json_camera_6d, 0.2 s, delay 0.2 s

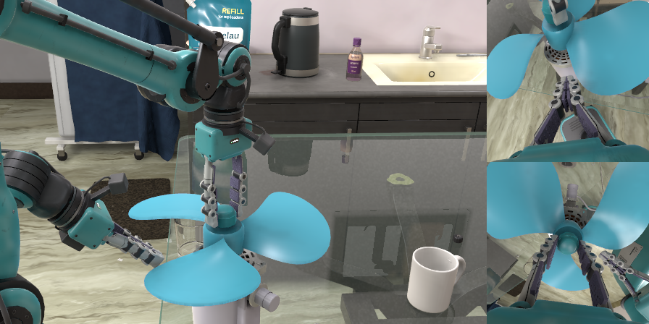R -33 81 968, -2 90 43, -75 27 -61, 41. L -153 158 948, 63 52 57, 41 40 -82, 0. Camera 769, 1 -90 -43
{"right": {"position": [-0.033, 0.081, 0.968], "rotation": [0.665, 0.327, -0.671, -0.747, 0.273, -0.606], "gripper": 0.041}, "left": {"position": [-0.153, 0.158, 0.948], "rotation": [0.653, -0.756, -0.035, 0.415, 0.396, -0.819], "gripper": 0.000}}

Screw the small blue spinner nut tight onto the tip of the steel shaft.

{"right": {"position": [-0.034, 0.082, 0.968], "rotation": [-0.099, 0.424, -0.900, -0.995, -0.058, 0.082], "gripper": 0.031}, "left": {"position": [-0.153, 0.158, 0.948], "rotation": [0.653, -0.756, -0.035, 0.415, 0.396, -0.819], "gripper": 0.000}}
